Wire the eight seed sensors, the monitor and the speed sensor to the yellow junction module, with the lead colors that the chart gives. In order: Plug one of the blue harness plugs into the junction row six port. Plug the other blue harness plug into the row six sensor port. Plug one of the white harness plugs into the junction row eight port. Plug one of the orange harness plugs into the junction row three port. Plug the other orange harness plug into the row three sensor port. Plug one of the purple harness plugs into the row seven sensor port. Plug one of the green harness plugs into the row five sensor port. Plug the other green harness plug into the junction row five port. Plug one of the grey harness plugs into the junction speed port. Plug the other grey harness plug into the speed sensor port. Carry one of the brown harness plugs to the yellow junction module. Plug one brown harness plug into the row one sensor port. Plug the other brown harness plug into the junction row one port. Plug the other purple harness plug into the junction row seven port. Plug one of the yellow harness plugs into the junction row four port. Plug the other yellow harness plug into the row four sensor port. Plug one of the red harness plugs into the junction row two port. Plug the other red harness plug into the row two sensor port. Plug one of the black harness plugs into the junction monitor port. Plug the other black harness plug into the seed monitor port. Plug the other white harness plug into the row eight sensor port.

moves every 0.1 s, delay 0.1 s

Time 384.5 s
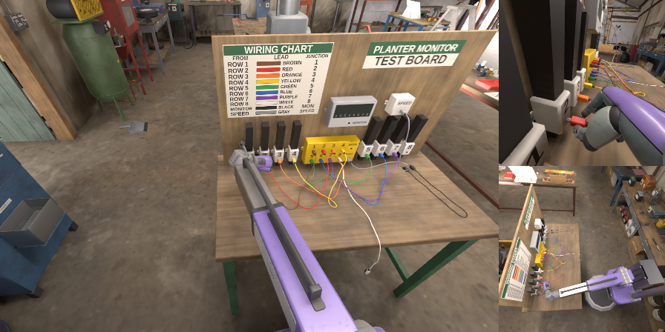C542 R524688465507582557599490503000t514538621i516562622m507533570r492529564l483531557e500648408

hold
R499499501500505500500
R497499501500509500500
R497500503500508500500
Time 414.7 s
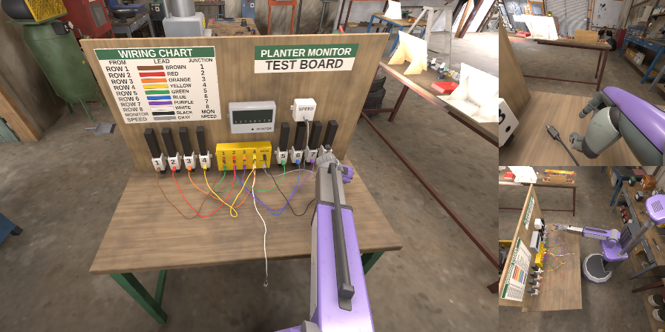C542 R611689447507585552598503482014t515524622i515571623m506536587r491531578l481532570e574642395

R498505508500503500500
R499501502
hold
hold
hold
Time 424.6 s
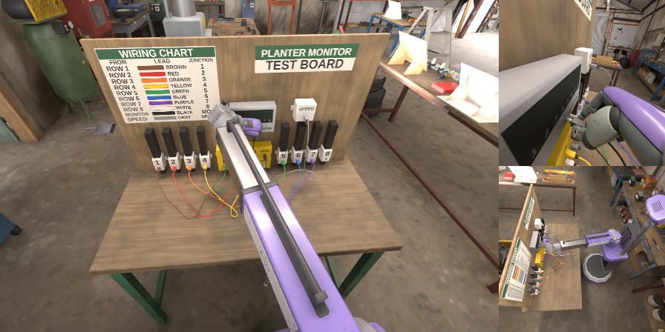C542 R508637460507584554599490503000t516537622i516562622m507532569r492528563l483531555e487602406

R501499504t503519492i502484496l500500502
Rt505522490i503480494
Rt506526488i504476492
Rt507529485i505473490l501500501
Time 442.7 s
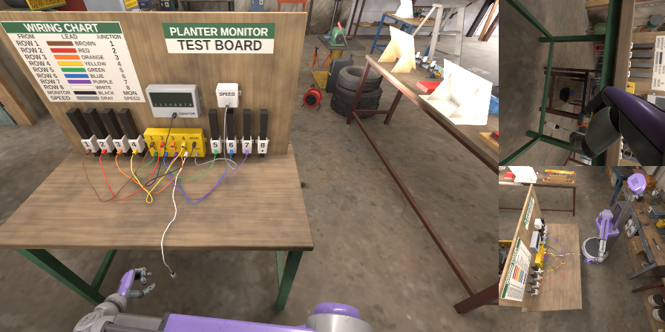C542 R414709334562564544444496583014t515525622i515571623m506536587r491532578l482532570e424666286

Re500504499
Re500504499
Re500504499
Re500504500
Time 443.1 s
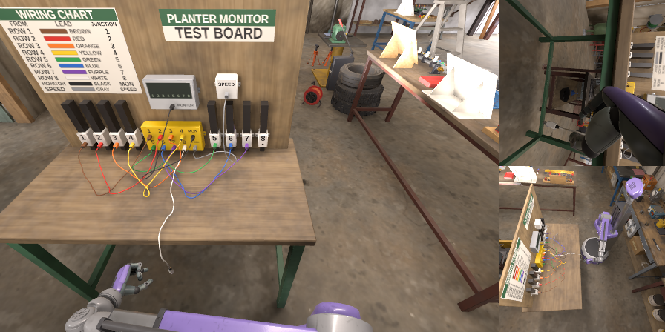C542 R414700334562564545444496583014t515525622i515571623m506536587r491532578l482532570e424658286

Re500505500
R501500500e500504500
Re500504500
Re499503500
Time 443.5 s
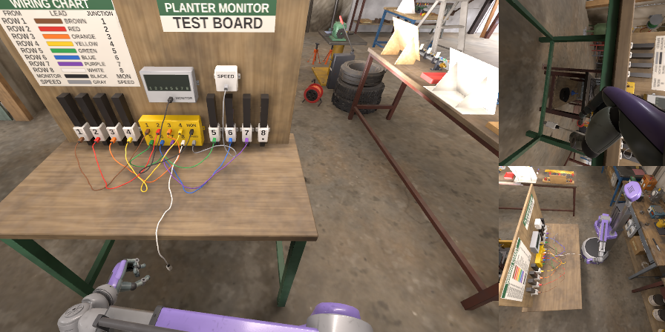C542 R414693334562564545444496583014t515525622i515571623m506536587r491532578l482532570e425652285

hold
Re499502500
hold
Re499502500
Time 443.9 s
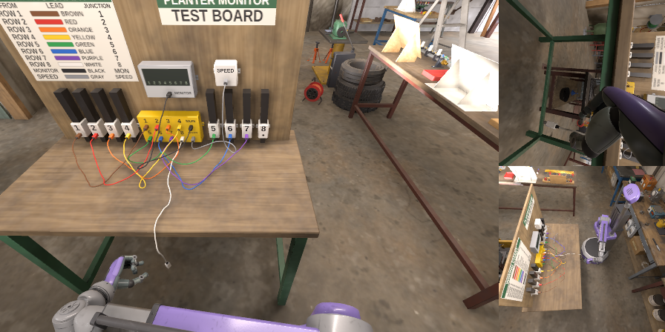C542 R414688334562564545444496583014t515525622i515571623m506536587r491532578l482532570e425648285

hold
hold
hold
R504512502501499499500
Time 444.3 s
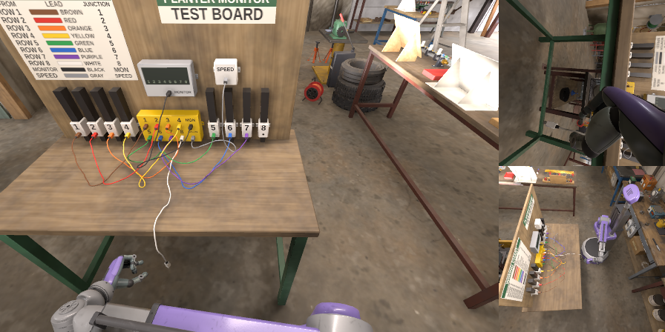C542 R414688334562564545444496583014t515525622i515571623m506536587r491532578l482532570e425648285

R507523505502499499500
R508528506502499499500
R508527506502499499500
R508527505502498499500
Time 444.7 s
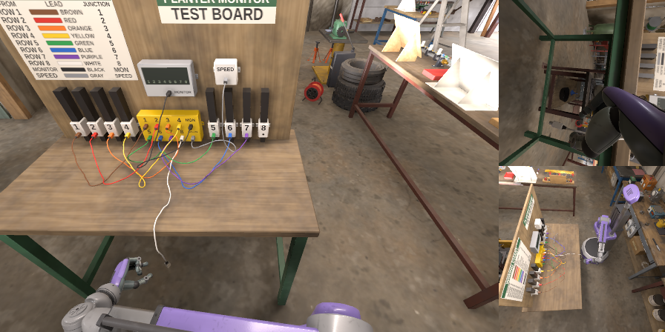C542 R417697336563562547443495582014t515525622i515571623m506536587r491532578l482532570e427658286

R508526505502498499500
R507521504
R505515504501499499500
R503508502
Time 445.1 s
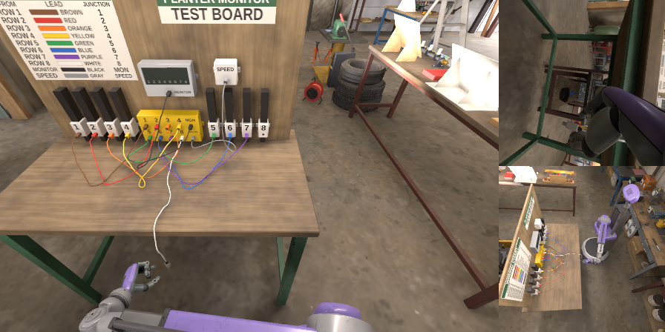C542 R419707338563560550442494581014t515525622i515571623m506536587r491532578l482532570e429666287

hold
hold
hold
R504500504499495500500
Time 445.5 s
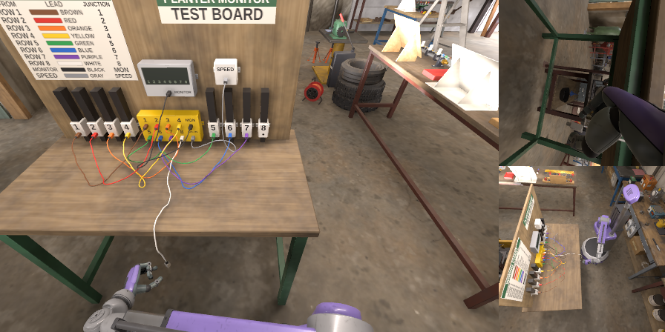C542 R420708338563559550441494581014t515525622i515571623m506536587r491532578l482532570e429667287

R507501507499491500500
R510502509500489499500
R510502510500489499500
R511503512500490499500
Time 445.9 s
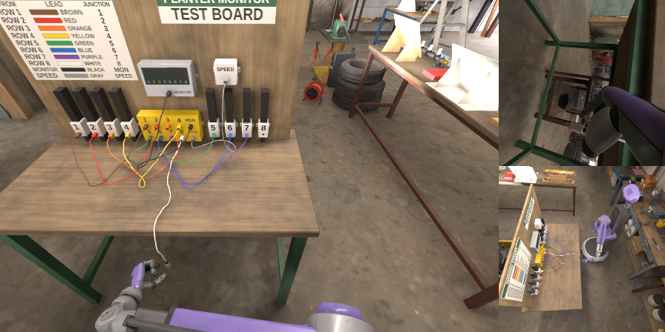C542 R422709341557559557432495573014t515525622i515571623m506536587r491532578l482532570e436667288

R511502514500493500500
R509502512
R506501509500499500500
R503500504
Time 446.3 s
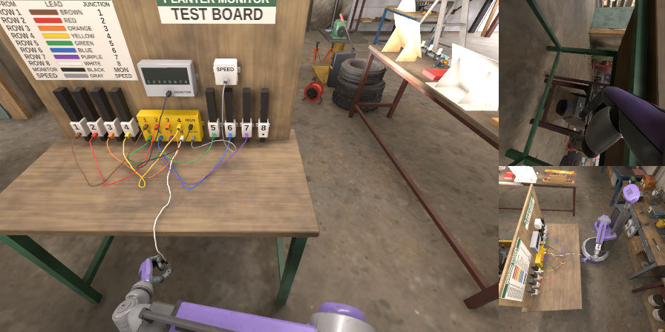C542 R426710347552559562426496567014t515525622i515571623m506536587r491532578l482532570e444668292

hold
Rt500501500i500495499
R501500500t500505500i501491499
Ri500494499
Rt500504500i500499500
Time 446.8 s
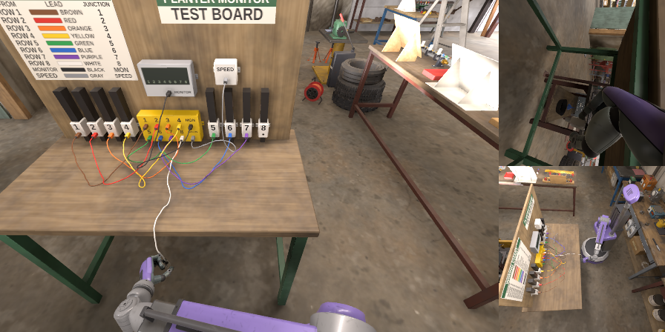C542 R426710347553558562426496567011t515526622i515566623m506536587r491532578l482532570e444668293

Rt500504500i500501500
Rt500504500
Rt500504500
Rt500505500
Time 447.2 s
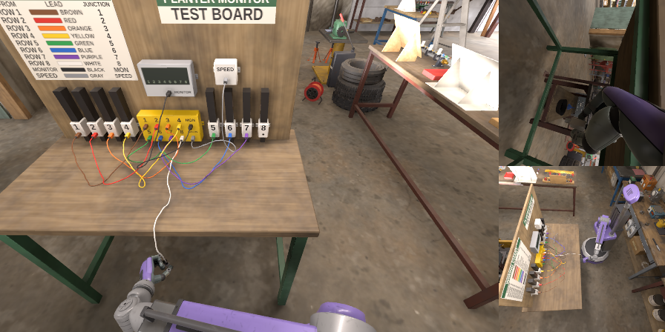C542 R426710347553558562426496567005t515531622i516565622m506536587r491532578l482532570e444668293

Rt500504500i500501500
Rt500504500
Rt500504500
Rt500504500
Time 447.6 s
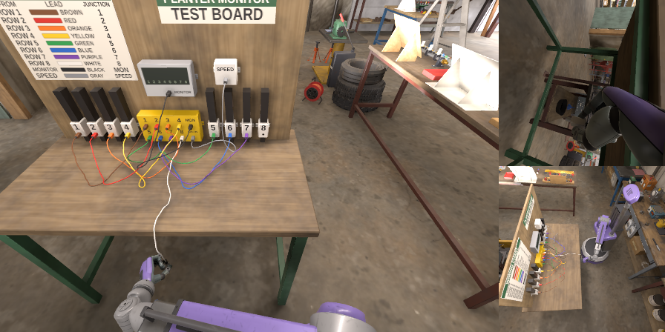C542 R426710347553558562426496567000t515536622i516565622m506536587r491532578l482532570e444668293

Rt500504500i500505501
Rt500506498i500498500r500500499
Rt502520490i502481495m500498496r501499496l501499497
Rt504532482i505465488l502499496
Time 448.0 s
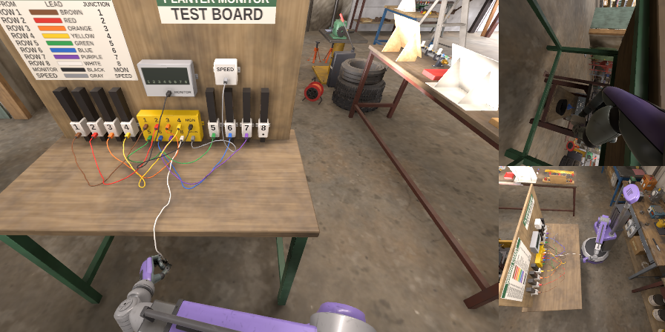C542 R426710347553558562426496567000t516540622i516569623m506537587r491532578l482532570e444668293

Rt505533480i507464486m500498496r500499496
Ri506466486m500498496r500499496l502500496
Ri506466486m500498496r500499496l501499496
Rm500498496r500499496l501499496
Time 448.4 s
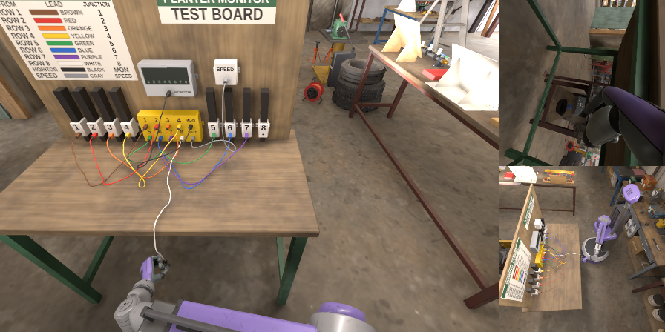C542 R426710347553558562426496567000t516541621i515565622m506536584r492530574l483531566e444668293

Rm500498496r500499496l501499496
Rm500498496r500499496l501500497
Rm501499496r500499496l501500497
Rm501499496r500499496
hold
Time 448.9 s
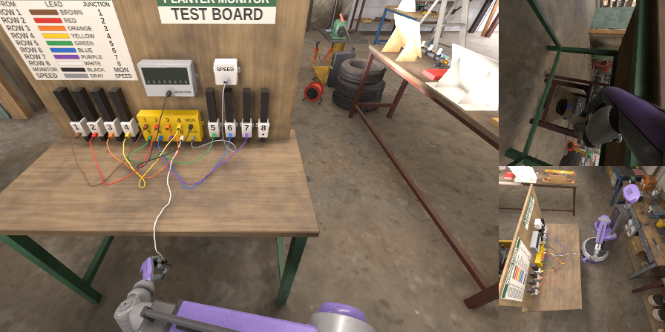C542 R426710347553558562426496567000t516541621i515565622m506535581r492529568l484530559e444668293

Rm500499496r500500496l500501499
hold
R500498499m500499496l500501499
R498494496499500500500m500499496r500500497
R494487491497501500500
R486471483493505502500m500499496
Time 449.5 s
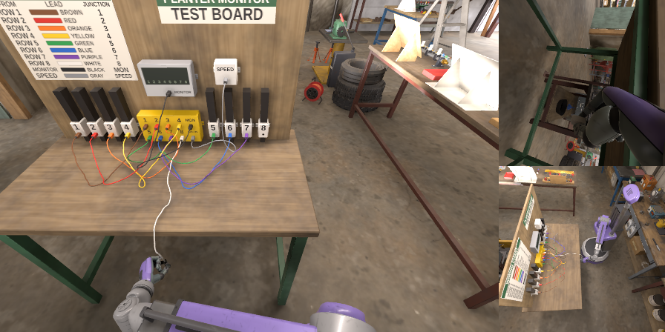C542 R426709346553559562426496567000t516542621i515565622m507534576r492528565l483531556e444667292

R481455479489511505500m500499496
R481442484487517510500
R485437492487523514500
R489434499488527517500
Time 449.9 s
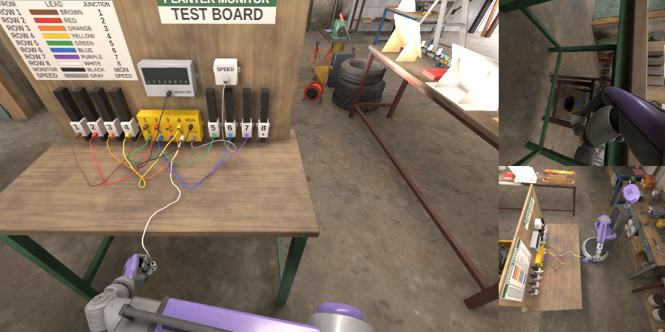C542 R419693339555570545436501577000t516542621i515565622m507533572r492528564l483531556e435649291

R491434503489529518500
R496437508492530520500
R501441514494531521500
R508447522497532521500
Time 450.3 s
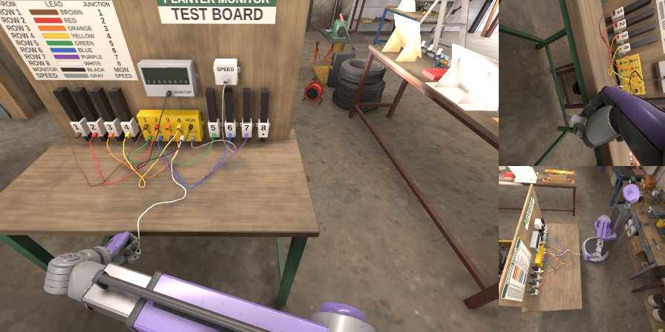C542 R415665339542590509476501597000t516541621i515565622m507533571r492528564l483531556e428615302

R513454529499532520500
R519459534501532520500
R522462537503532520500
R524465539506532519500
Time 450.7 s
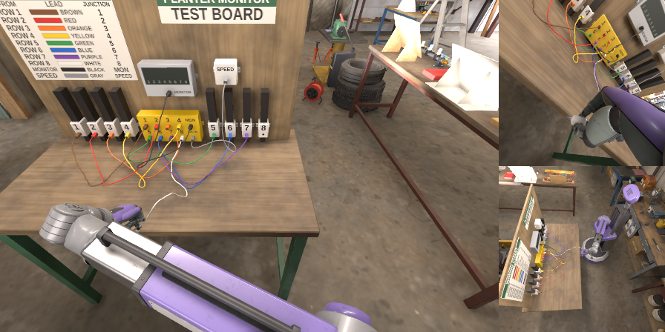C542 R418648348518598495515502599000t516541621i515565622m507533571r492528564l483531556e432601312

R526467539508531517500
R531471540510530516500
R537476542511529514500
R543483543511526512500
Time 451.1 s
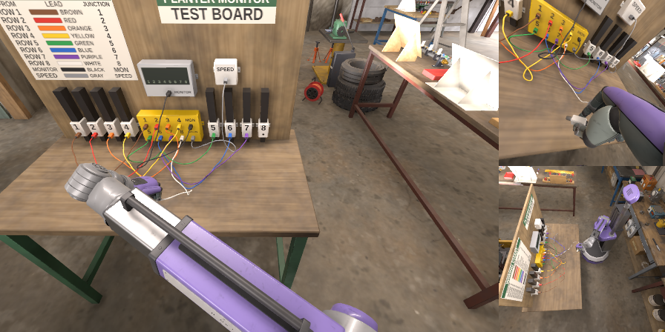C542 R428635365490599504556502583000t516541621i515565622m507533571r492528564l483531556e441591325

R546490542510522509500
R549494541509519507500
R550497540509518505500
R550498540509517505500
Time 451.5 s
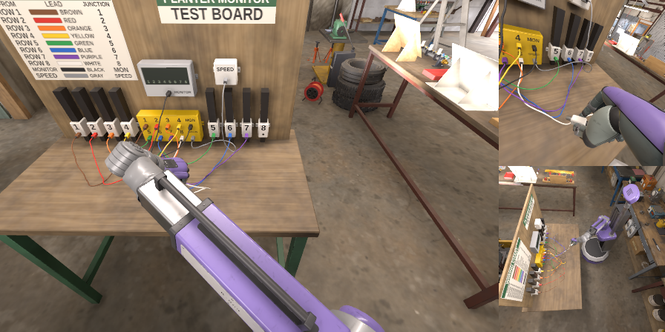C542 R446630383480595522580503560000t516541621i515565622m507533571r492528564l483531556e455589337

R550498540510517504500
R552499537509516503500
R554501533508515502500
R556504529507513502500
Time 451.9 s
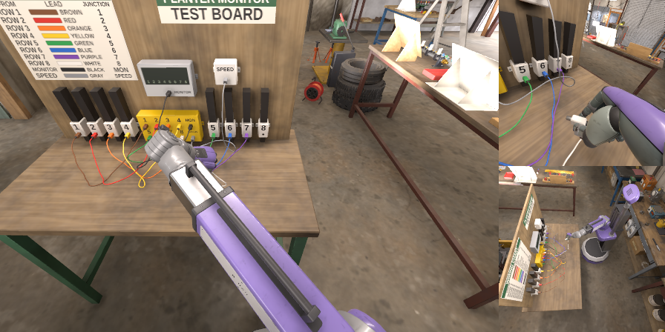C542 R467629400481590539592503539000t516541621i515565622m507533571r492528564l483531556e468591348

R559506526506512501500
R560507523506512500500
R560507520505511500500
R560508520505510500500
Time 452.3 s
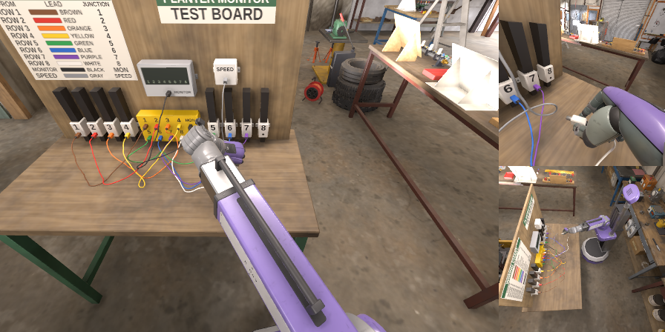C542 R491631411486586550598503522000t516541621i515565622m507533571r492528564l483531556e484595357

R558508519504510500500
R547507515503508499500
R534504511503506499500
R518502506
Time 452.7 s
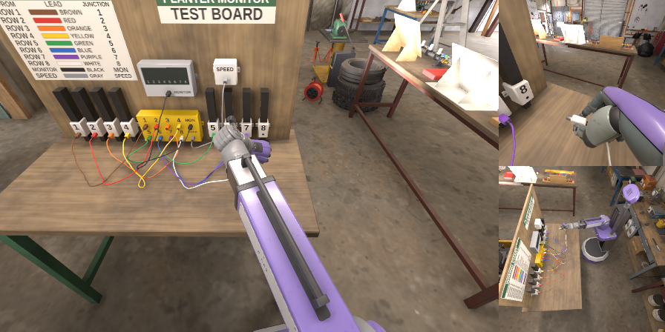C542 R514634419493583556600503508000t516541621i515565622m507533571r492528564l483531556e499599363

R507501502
hold
hold
hold
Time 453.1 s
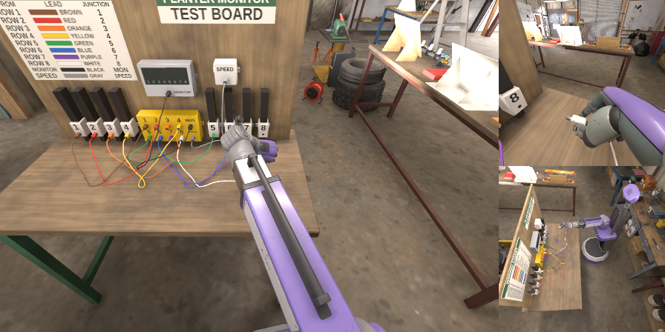C542 R518635421495582557600502506000t516541621i515565622m507533571r492528564l483531556e502600365

hold
hold
R501500498
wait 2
R500499500
hold
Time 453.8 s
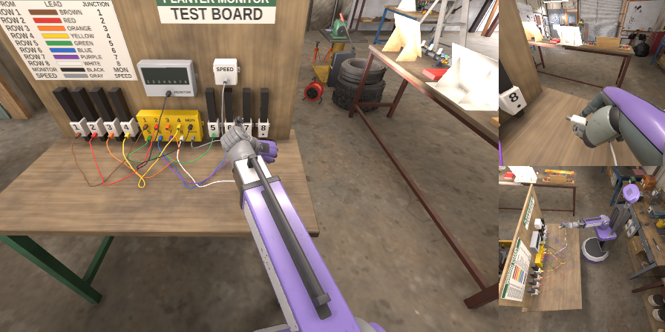C542 R518635421495582557600502506000t516541621i515565622m507533571r492528564l483531556e502600364

R501500503
R501501510500501499500
R501504524501502497500
R500507540502503495500
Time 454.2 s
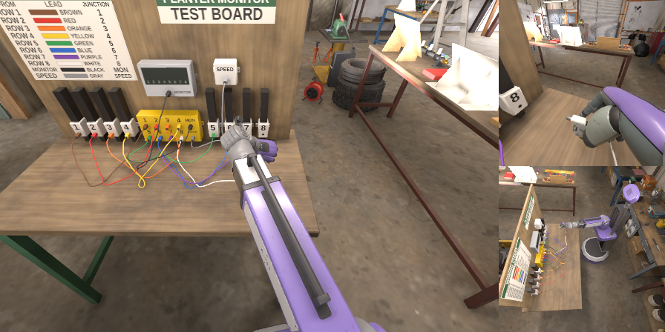C542 R518635423496582557600502505000t516541621i515565622m507533571r492528564l483531556e502600366

R500509552503504494500
R500509556503504494500
R500513553502503495500
R500520547502502497500
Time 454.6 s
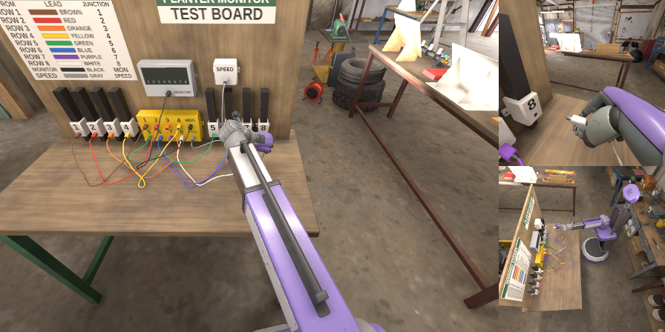C542 R518639442505580559600494500000t516541621i515565622m507533571r492528564l483531556e497605386

R501520537502501498500
R501511524
R501503511
R501499503
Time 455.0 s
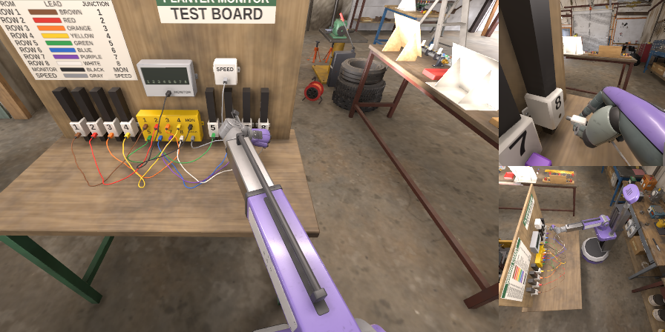C542 R518646458509579560599490498000t516541621i515565622m507533571r492528564l483531556e494613402

hold
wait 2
R501499499
R501499500
R501498501
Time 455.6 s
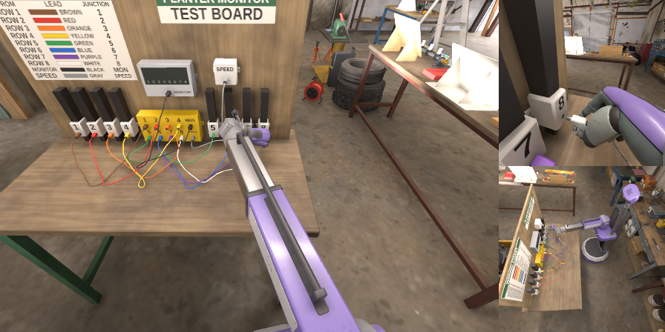C542 R518647459509579561599490498000t516541621i515565622m507533571r492528564l483531556e495613403

R500498503501500500500
R500498504
R501499505
R501499506
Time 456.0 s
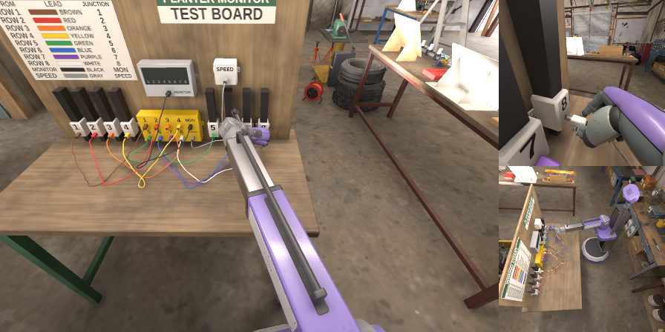C542 R518646461509578561599490498000t516541621i515565622m507533571r492528564l483531556e494613404

R501499505
hold
hold
hold
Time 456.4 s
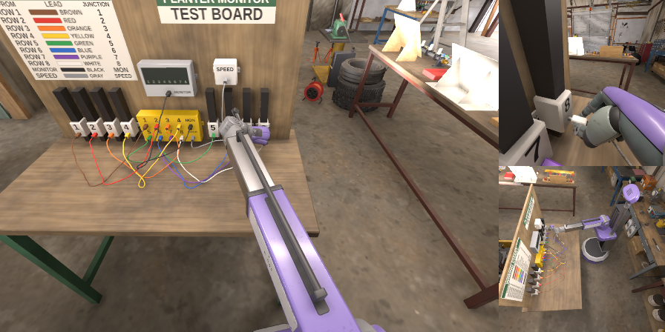C542 R518646463509578561599490497000t515542621i515565622m507533571r492528564l483531556e494613406

R500500501500503500500
R498500501500507500500
R498500503500507500500
R500500504500505500500
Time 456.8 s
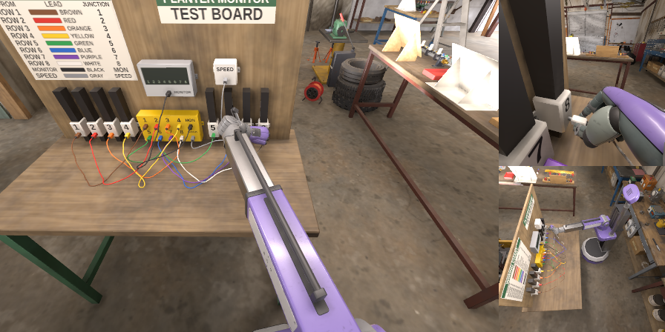C542 R518646463513578561599490491000t515542621i515565622m507533571r492528564l483531556e493613407

R501500505500503501500
R501500506500504503500
R501500506501504505500
R501500507501503506500
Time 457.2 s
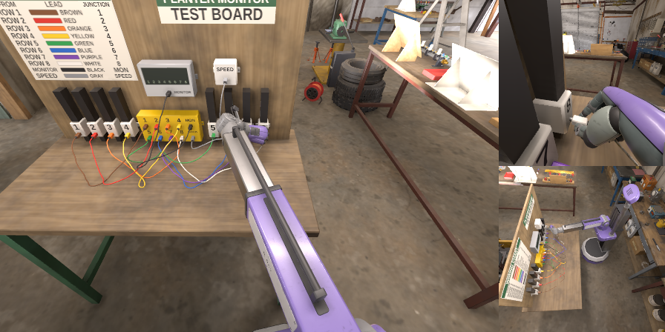C542 R518646464515579560599493485000t514542621i515566623m507533571r492528564l483531556e491613411

R501500507501502507500
R501500508501501508500
R501500508501501509500t510530482i507463485m500500499
R501500508501500509500
